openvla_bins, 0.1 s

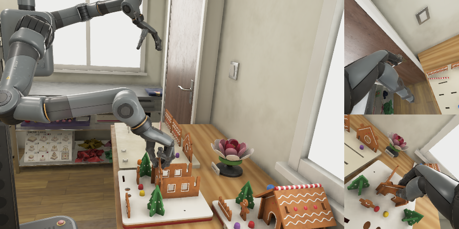R -41 153 856, -4 95 30, 97 -3 26, 4, tips 17 36 124, 24 56 125, 6 56 125, -14 43 56. L -121 -351 1421, -8 95 29, -88 7 -46, 96, tips 17 13 122, 29 -106 123, 6 -107 125, -18 -107 121. Base. Camera 513, 8 -95 -29

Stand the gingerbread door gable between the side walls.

128 128 128 128 128 128 19 128 128 128 128 129 128 128 129 128 128 128 128 128 128 128 128 128 128 255 128 128 128 128 128 128 128 128 128 128 128 128 128 128 128
